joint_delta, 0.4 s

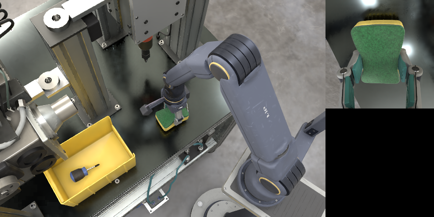R joints 7 35 -5 124 10 25 -86, 431 -59 47, -6 3 -100, 91 -41 -7, 50. Camera 265 276 1008, 20 -32 -93, -82 -58 3

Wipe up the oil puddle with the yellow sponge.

R543545519497480458445499
